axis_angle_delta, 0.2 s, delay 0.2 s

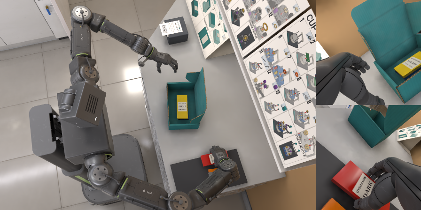R 572 -197 26, 0 0 -100, 0 100 0, 49, tips 13 7 105, 17 68 105, 3 69 105, -10 69 102, -23 65 92. L 452 263 132, 17 -32 -93, -93 27 -26, 67, tips 13 0 105, 17 -79 105, 4 -79 105, -11 -79 102, -23 -79 90. Base. Camera 256 -417 1534, 7 34 -94, 97 -23 -1

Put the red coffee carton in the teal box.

right position: -4.1 1.1 5.4; rotation: -0.02 0.00 -1.00 12.0; gripper: 3.4; thumb: 0.0 1.5 -0.1; index: 0.0 -0.8 -0.1; middle: 0.0 -0.5 -0.1; ring: 0.0 -0.2 0.0; little: 0.0 0.0 0.0
left position: 0.0 0.0 0.0; rotation: -0.67 -0.74 0.07 0.1; gripper: 6.7; thumb: 0.0 0.0 0.0; index: 0.0 0.0 0.0; middle: 0.0 0.0 0.0; ring: 0.0 0.0 0.0; little: 0.0 -0.1 0.0
base: 0.0 0.0 0.0
